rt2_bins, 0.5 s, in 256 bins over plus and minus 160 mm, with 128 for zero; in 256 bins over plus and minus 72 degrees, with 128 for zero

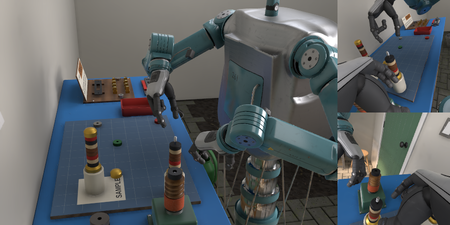R 424 95 241, -24 35 -91, 82 58 0, 30, tips 15 16 124, 15 78 125, 6 44 68. L 366 261 187, -34 -25 -91, -59 81 0, 53, tips 15 -13 124, 24 -80 126, 6 -81 125. Base. Camera 784 953 696, -35 -84 -42, -93 38 1

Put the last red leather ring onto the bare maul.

0 112 48 171 128 128 125 172 128 128 128 128 128 128 128 128 131 128 128 128 128 128 128 114 128 128 128 128 128 128 128 128 128 128 128 128
